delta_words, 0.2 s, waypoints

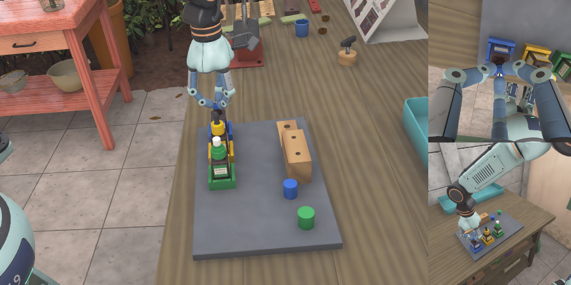R -55 491 790, 0 100 0, -31 0 -95, 11, tips 0 -14 146, 12 5 146, -12 7 144. Camera 1423, -7 60 79, 99 12 0

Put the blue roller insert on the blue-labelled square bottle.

R left 1 down 1 away 1 tipaway 0 close 11t500500501i500500501m500501500
